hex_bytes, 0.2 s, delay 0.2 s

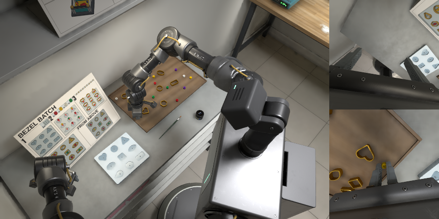R -87 1243 710, 0 100 0, 7 0 -100, 13. L -320 1077 262, 0 100 0, 27 0 96, 110. Base. Camera 1267, 4 86 52, 100 -4 0

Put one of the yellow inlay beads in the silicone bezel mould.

7DD84D729800800800E84800800800800800800000800800800
